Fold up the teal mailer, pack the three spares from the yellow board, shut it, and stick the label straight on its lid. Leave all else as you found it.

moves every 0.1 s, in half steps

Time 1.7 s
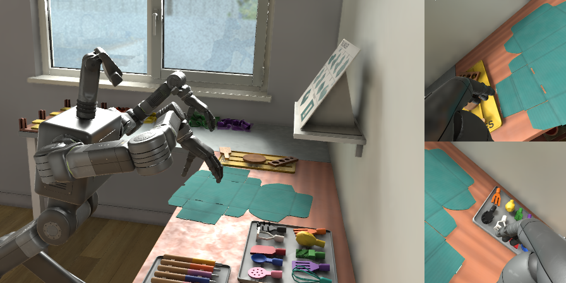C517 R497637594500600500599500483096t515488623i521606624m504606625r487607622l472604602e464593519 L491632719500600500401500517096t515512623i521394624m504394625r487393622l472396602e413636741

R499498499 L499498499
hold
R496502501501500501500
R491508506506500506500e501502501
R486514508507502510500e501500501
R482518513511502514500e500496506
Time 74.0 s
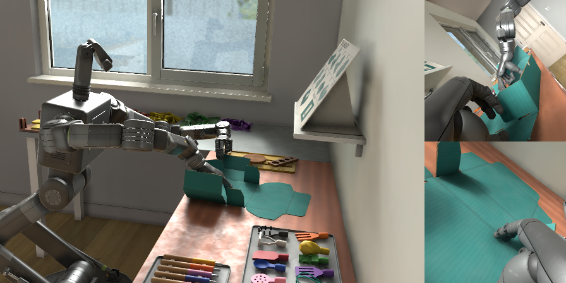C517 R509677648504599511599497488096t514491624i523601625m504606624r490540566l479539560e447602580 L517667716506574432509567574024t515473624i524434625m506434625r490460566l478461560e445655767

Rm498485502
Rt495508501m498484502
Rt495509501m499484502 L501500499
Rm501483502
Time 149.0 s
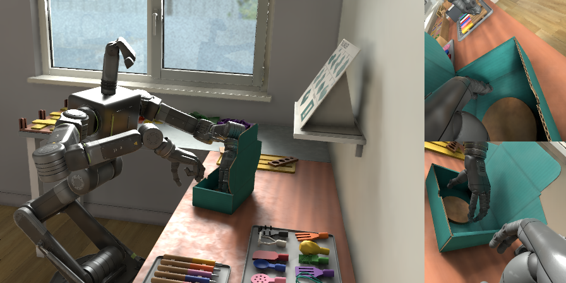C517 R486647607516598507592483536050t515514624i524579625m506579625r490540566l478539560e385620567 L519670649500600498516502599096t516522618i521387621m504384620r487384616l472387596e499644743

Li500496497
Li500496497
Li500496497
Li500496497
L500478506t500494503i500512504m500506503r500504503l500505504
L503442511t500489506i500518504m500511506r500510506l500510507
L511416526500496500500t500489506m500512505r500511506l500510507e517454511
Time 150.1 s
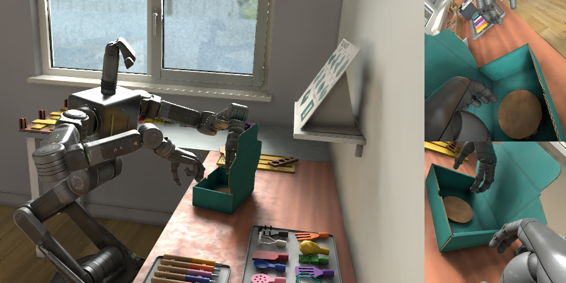C517 R486647607516598507592483536050t515514624i524579625m506579625r490540566l478539560e385620567 L525654662500600497508503600081t515503625i521411625m504403625r487402622l472402606e502636752

L549500615501472501500t500493500m500505500r500505500l501505502
L549500615501472501500t500496500m500505500r500505500l500505502
L550500613500474500500t500496500m500503500r500503500
L552500612500474500500t500496500l500504501
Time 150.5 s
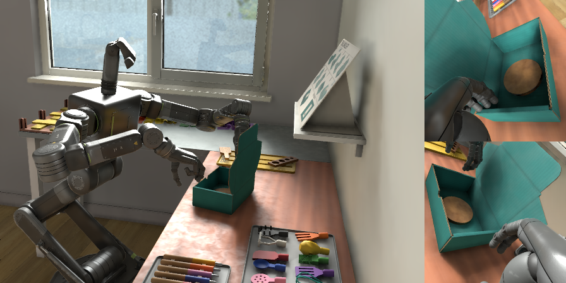C517 R486647607516598507592483536050t515514624i524579625m506579625r490540566l478539560e385620567 L535654684500600497489503599071t515498625i521412625m504411625r487410621l472408608e499637770

L553502611500472500500t499500500m499500500r500502500l500502501e478490578
L557502606500472500500t500493500i500504500m500502500
L566502604500474500500t500499500i500501500m500501500
L573502597500474500500t501494500i500503500m500502500
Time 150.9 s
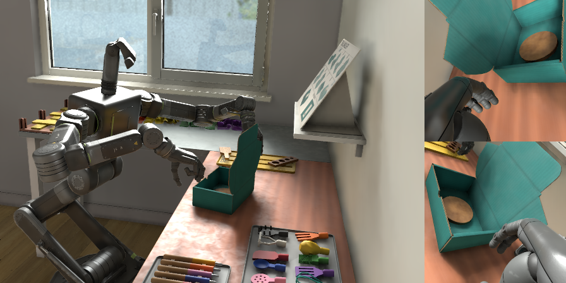C517 R486647607516599507592483536050t515514624i524579625m506579625r490540566l478539560e385620567 L546655705500600497471503596064t515493625i521415625m504413625r487412621l472410609e494635784

L580502592500474500500t500501500i500498500m500499500
L586502587501474499500
L591502581501476499500m500499500
L593504577501476499500
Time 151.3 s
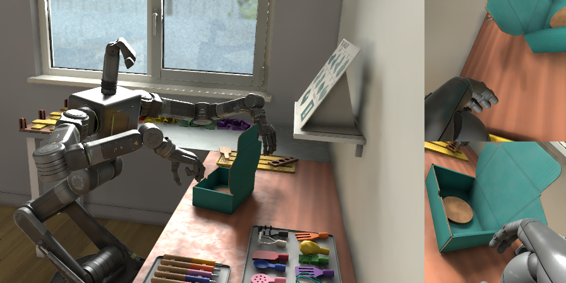C517 R486647607516599507592483536050t515514624i524579625m506579625r490540566l478539560e385620567 L563656722501600497455503589066t515494625i521413625m504412625r487412621l472410609e494633786

L596504574501476499500
L594504573501476499500
L597502573501476499500
L573502557501482499500
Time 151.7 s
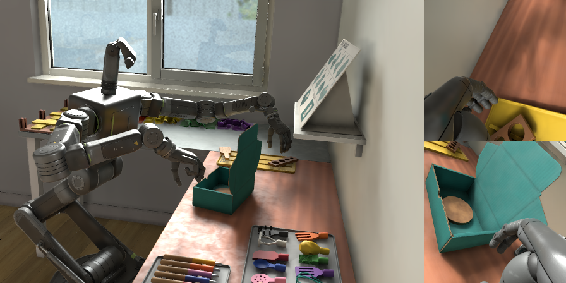C517 R486647607516599507592483536050t515514624i524579625m506579625r490540566l478539560e385620567 L582657737501600498441502581066t515494625i521413625m504412625r487412621l472410609e498629779

L538498530501490499500
L510498507
L500496500
hold
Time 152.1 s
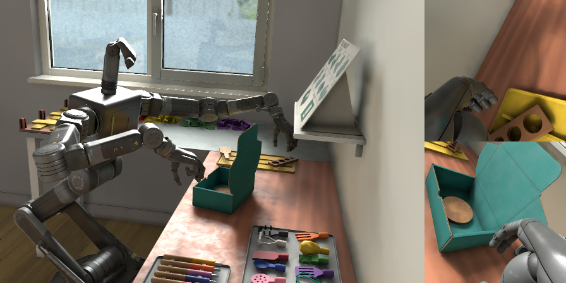C517 R486647607516599507592483536050t515514624i524579625m506579625r490540566l478539560e385620567 L587657741501600498438502578066t515494625i521413625m504412625r487412621l472410609e500626775

hold
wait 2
L497496497
L496496496
hold
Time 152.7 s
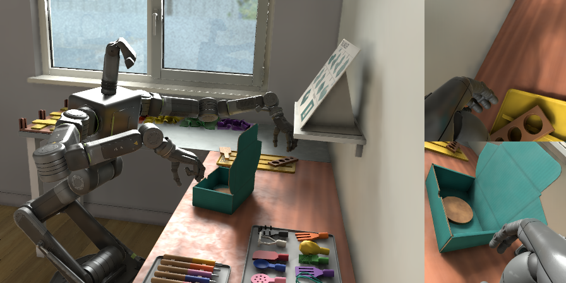C517 R486647607516599507592483536050t515514624i524579625m506579625r490540566l478539560e385620567 L587657740501600498438502578066t515494625i521413625m504412625r487412621l472410609e500626775

hold
hold
L497530503499498499500
L497562508
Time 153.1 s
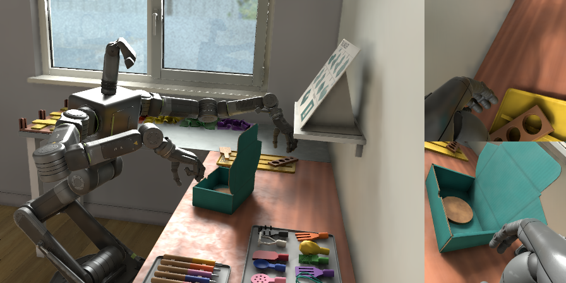C517 R486647607516598507592483536050t515514624i524579625m506579625r490540566l478539560e385620567 L587661741502600498437503578066t515494625i521413625m504412625r487412621l472410609e500627775

L497576508500498500500e490532510
L500560506500498500500
L497548503
L496540501
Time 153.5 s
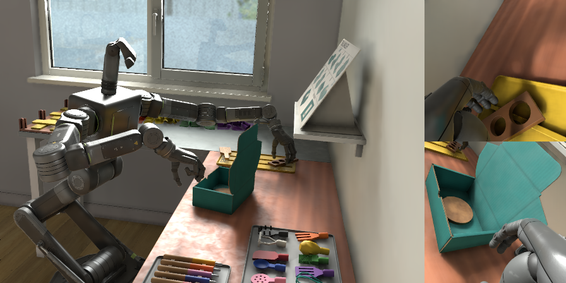C517 R486647607516599507592483536050t515514624i524579625m506579625r490540566l478539560e385620567 L588672742501600498436502577066t515494625i521413625m504412625r487412621l472410609e498632777

L497522500
hold
hold
L497500500t500498500i500502500m500503500r500503500l500502500
Lt500493500i500508500m500508500r500509500l500507500
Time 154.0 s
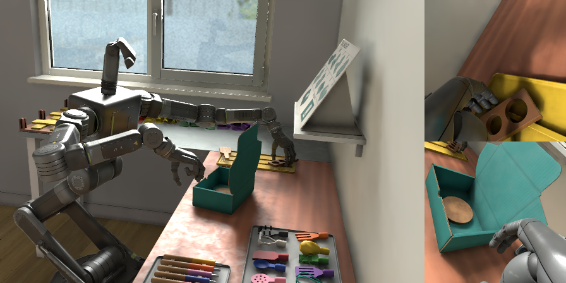C517 R486647607516599507592483536050t515514624i524579625m506579625r490540566l478539560e385620567 L587675742502600498436503577066t515494625i521413625m504413625r487413621l472411609e498634777

L497500500500500500500t500489500i500512500m500512500r500512500l500511500
Lt500489500i500512500m500512501r500512500l500511500
Lt500490500i500512500m500512501r500511500l500511500
Lt500498500i500501500m500506501r500501500l500505500
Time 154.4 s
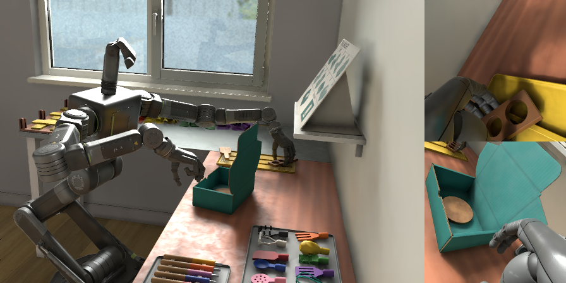C517 R486647607516599507592483536050t515514624i524579625m506579625r490540566l478539560e385620567 L587675741502600497437503577045t515485625i521424626m504425626r487425622l472424609e498634777

Lt500491498i500505499m500499499r500501500
Lt501478496i500509498m500500498r500502499
Lt501471493i500514497m500503498r501504499
Lm500506498
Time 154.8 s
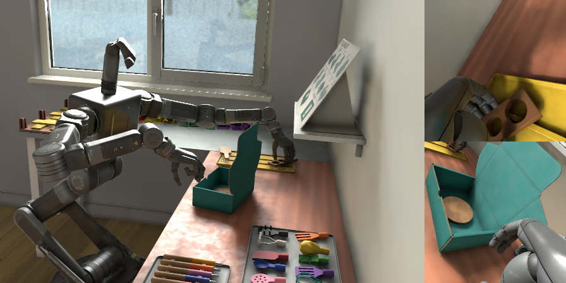C517 R486647607516599507592483536050t515514624i524579625m506579625r490540566l478539560e385620567 L587675741502600497437503577043t516482624i521425625m504424625r487425622l472426609e498634777

Lt501472492i500518496m500510498l500503500
Lt501472493r500505499
hold
Lt500472493m501509498
L497490503
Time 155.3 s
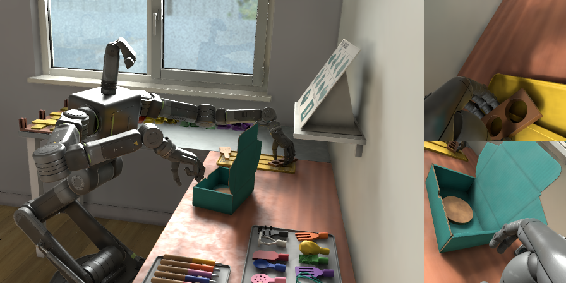C517 R486647607516599507592483536050t515514624i524579625m506579625r490540566l478539560e385620567 L587675741502600497436503577042t516482624i521425625m504425625r487425621l472429609e498634777

L497474503
L499448501
L497428500
L492414494
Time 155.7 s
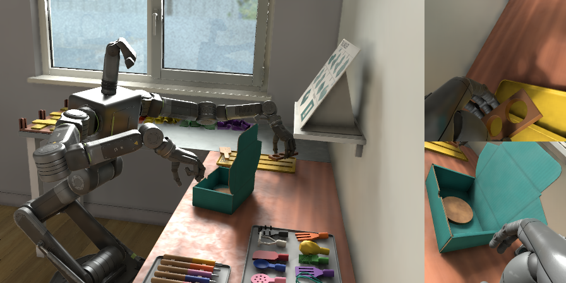C517 R486647607516599507592483536050t515514624i524579625m506579625r490540566l478539560e385620567 L587667742502600498436503577042t516482624i521425625m504425625r487425621l472429609e498630777

L482412487500498500500
L462428470500494500500
L432458449500492500500
L411488433500490500500e470524558
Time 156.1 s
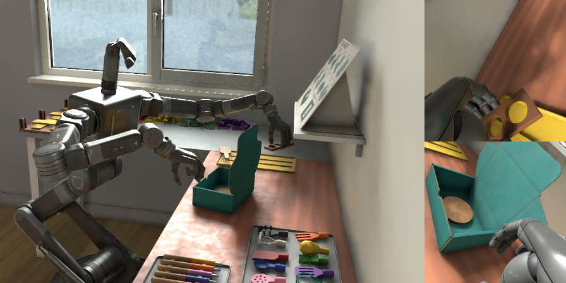C517 R486647607516599507592483536050t515514624i524579625m506579625r490540566l478539560e385620567 L579654735502600498433503574042t516482624i521425625m504425625r487425621l472429609e497629783

L403498427500488500500
L404500426499488501500
L404502423499488501500
L407500420499488501500
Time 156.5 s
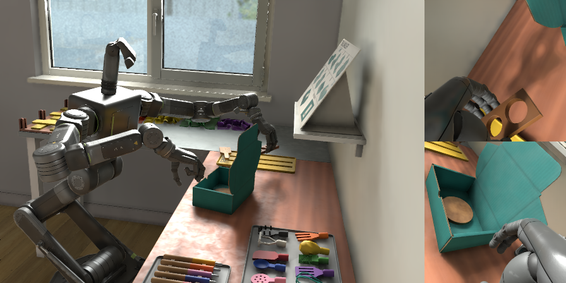C517 R486647607516599507592483536050t515514624i524579625m506579625r490540566l478539560e385620567 L560654720503600498427503569042t516482624i521425625m504425625r487425621l472429609e492632791

L413498417500488500500
L420498413500488500500
L426498408499488501500
L431496402499488501500t499471492e526506444
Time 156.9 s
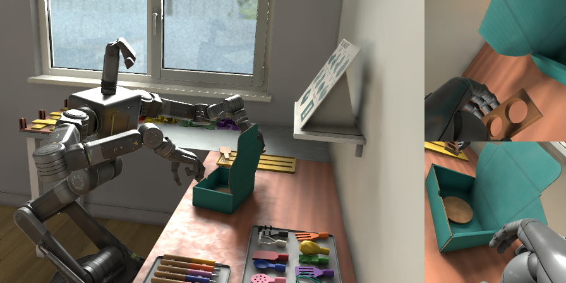C517 R486647607516599507592483536050t515514624i524579625m506579625r490540566l478539560e385620567 L545654703503600498422503562042t516482624i521425625m504425625r487425621l472429609e493635787

L437496396499488501500
L444496395500486500500
L448496394500486500500
L450496392500486500500
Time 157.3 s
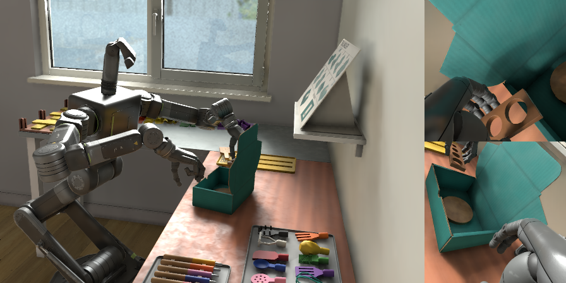C517 R486647607516599507592483536050t515514624i524579625m506579625r490540566l478539560e385620567 L534654682502600498416503555042t515482624i521425625m504425625r487425622l472429609e499636771

L451496394500488500500
L451496394500488500500
L451496394500488500500e506490387
L451496394500486500500e498486387
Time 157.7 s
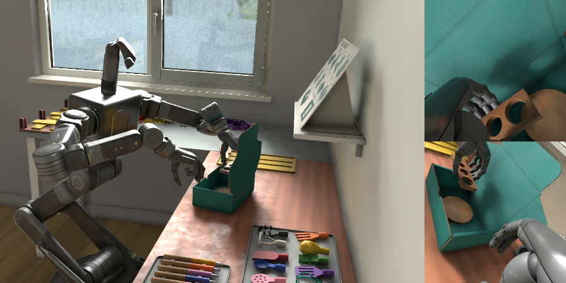C517 R486647607516599507592483536050t515514624i524579625m506579625r490540566l478539560e385620567 L525654660502600499412503547042t515482624i521425625m504425625r487425622l472429609e502636749

L451498394500486500500e491486385
L457516411499488499500
L472548443
L486572474
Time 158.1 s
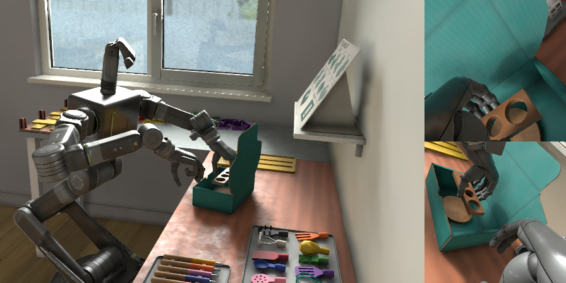C517 R485648606516598507592483536050t515514624i524579625m506579625r490540566l478539560e385620567 L518658645503600499409503541042t515482624i521425625m504425625r487425622l472429609e499636731

L496576493500498500500
L499566501
L499554501
L499538501
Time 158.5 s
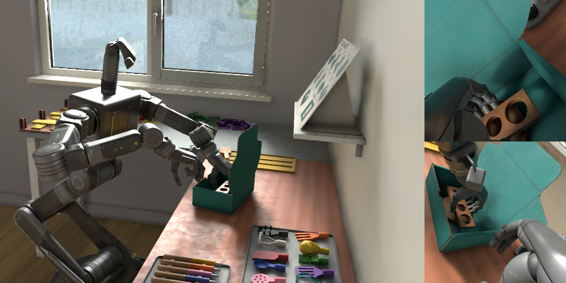C517 R486647607516598507592483536050t515514624i524579625m506579625r490540566l478539560e385620567 L518672644503600499409503541042t515482624i521425625m504425625r487425622l472429609e497644732

L500516503
hold
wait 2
Lt500485498i500509499m500505499r500502500
Lt501500500i500501500m500501500r500501500
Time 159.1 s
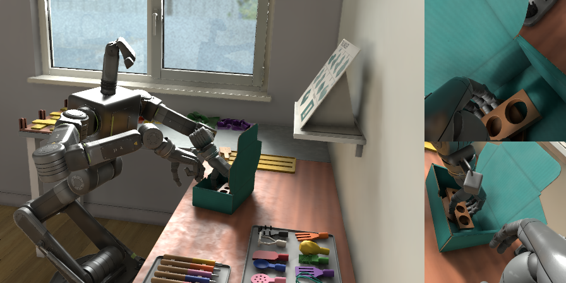C517 R486647607516598507592483536050t515514624i524579625m506579625r490540566l478539560e385620567 L518674644503600499409503541042t515483624i521425625m504425625r487425622l472429609e497645732

L497498503t500501500i500499500m500499500r500499500l500499500
L497492503t500501500i500498500m500498500r500498500l500498500
L497470503t499501500i500498500m500497500r500497500l500497500e507480499
L499448501t500502500i500497500m500497500r500497500l500496500
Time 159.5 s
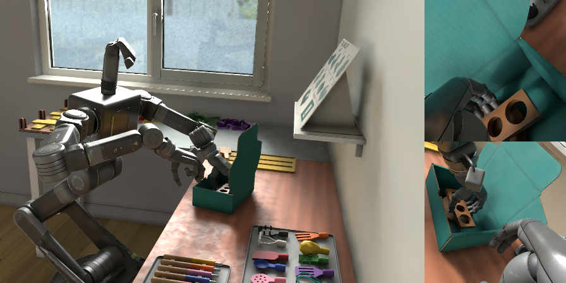C517 R486647607516599507592483536050t515514624i524579625m506579625r490540566l478539560e385620567 L518671644503600499409503541048t515485625i521423626m504422626r487423622l472427609e497644732

L500454503t500508500i500492500m500492500r500492500l500487500
Lr500492500l501488500
L500494503t500505500
Ll501497500
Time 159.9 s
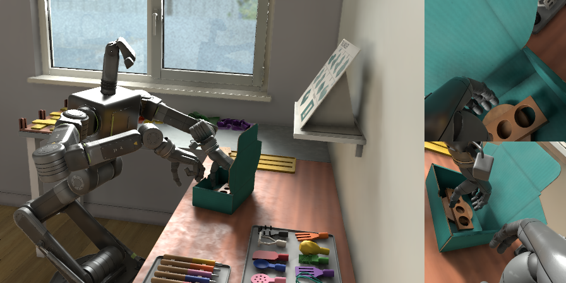C517 R486647607516598507592483536050t515514624i524579625m506579625r490540566l478539560e385620567 L518667644503600499409503541062t515492625i521415626m504415626r487415622l473415609e498641731

Ll500497500
hold
hold
L500498506
hold
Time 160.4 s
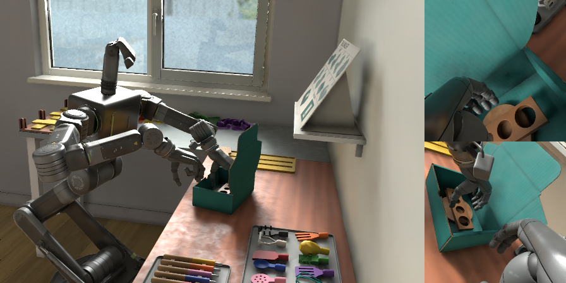C517 R486647607516598507592483536050t515514624i524579625m506579625r490540566l478539560e385620567 L518666644503600499409503541062t515492625i521415626m504415626r487414622l473412609e498640731

hold
hold
L503462511t500503500i500497500m500497500r500497500l500498499
L507432524t500505500i500495500m500495500r500495500l500496499
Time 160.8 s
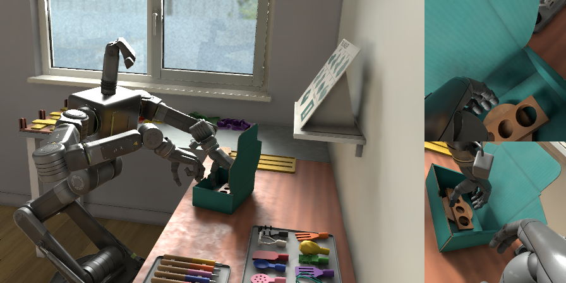C517 R486647606516598507592483536050t515514624i524579625m506579625r490540566l478539560e385620567 L518665645503600499409503541063t515493625i521415626m504414626r487414622l473412609e498640732

L508424551500496500500t500504500
L507448578500494500500
L507472603500490500500e512496581
L506490615499488501500e508504596
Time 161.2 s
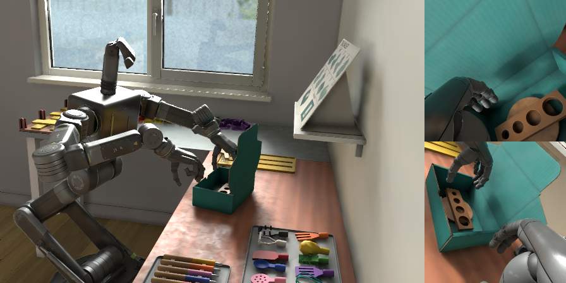C517 R486647606516598507592483536050t515514624i524579625m506579625r490540566l478539560e385620567 L520654655503600499408503538071t515496625i521410626m504410626r487410622l472408608e501636742

L506500617499488501500
L505502619501488501500
L505500619501488501500
L505500616501486501500
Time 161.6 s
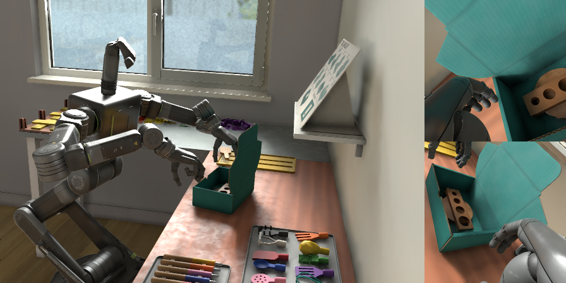C517 R486647607516598507592483536050t515514624i524579625m506579625r490540566l478539560e385620567 L521654681503600499404503529071t515496625i521410626m504410626r487409622l472408608e500638762

L504502617500486500500
L505500616500488500500e471492607
L505500616500488500500e463486610
L506500617501488501500e454482610
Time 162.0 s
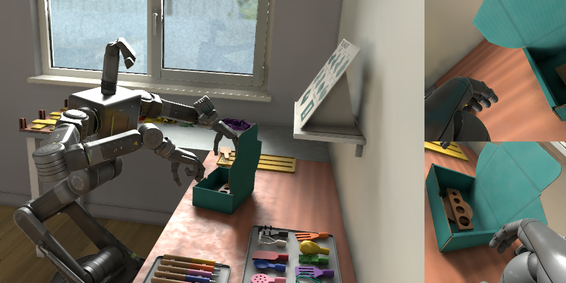C517 R486647607516599507592483536050t515514624i524579625m506579625r490540566l478539560e385620567 L522654704503600499402503521071t515496625i521410626m504410626r487409622l472408608e494637783

L505502619501488501500e443478610
L504502617501488501500e436470609
L504504617500486500500
L505504616500486500500
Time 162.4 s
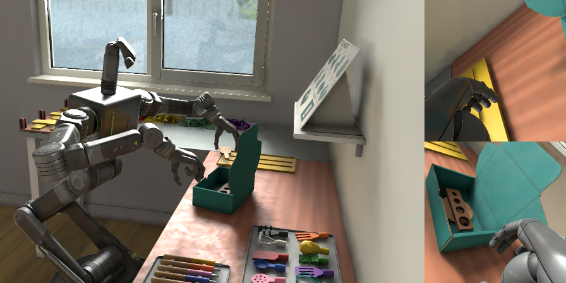C517 R486647607516598507592483536050t515514624i524579625m506579625r490540566l478539560e385620567 L523655724502600499401503514071t515496625i521410626m504410626r487409622l472408608e482632804

L505504616500488500500
L505502616500488500500
L504504617500488500500
L504504617500486500500
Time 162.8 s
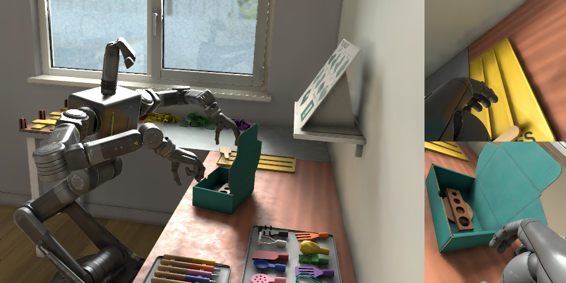C517 R486647607516599507592483536050t515514624i524579625m506579625r490540566l478539560e385620567 L524657749503600499400503504071t515496625i521410626m504410626r487409622l472408608e463618822

L504504617500486500500
L504502609500488500500e412422528
L502500574e443454514
Le479484504
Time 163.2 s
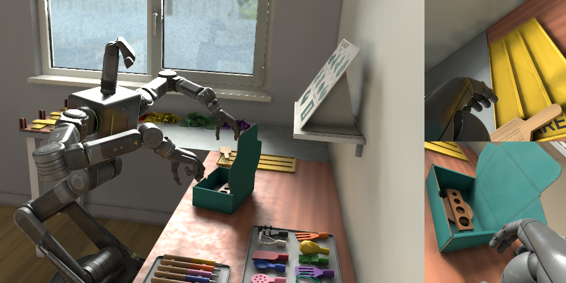C517 R486647607516598507592483536050t515514624i524579625m506579625r490540566l478539560e385620567 L525657770503600499400503497071t515496625i521410626m504410626r487409622l472408608e446602828

hold
hold
hold
hold
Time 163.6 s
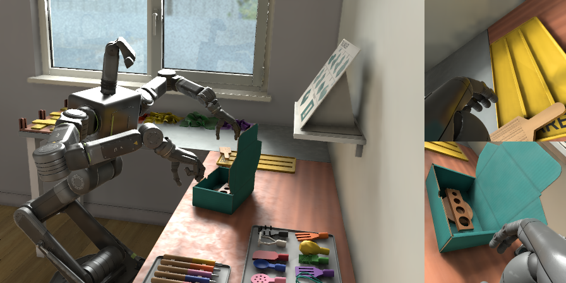C517 R486647607516599507592483536050t515514624i524579625m506579625r490540566l478539560e385620567 L525657770502600499400502497071t515496625i521410626m504410626r487409622l472408608e446602828

hold
L499500499
hold
hold
L499498499
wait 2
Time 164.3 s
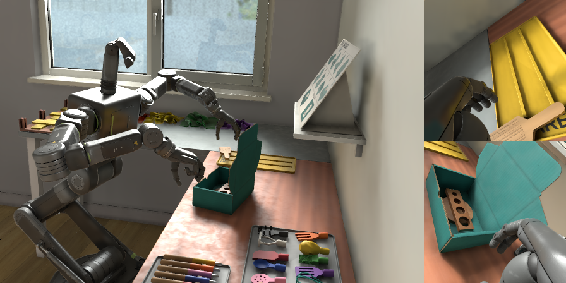C517 R486647607516599507592483536050t515514624i524579625m506579625r490540566l478539560e385620567 L525658770502600499400502497071t515496625i521410626m504410626r487409622l472408608e446602828

L496530501
L493560504501500499500
L493572504
L496560501501502499500
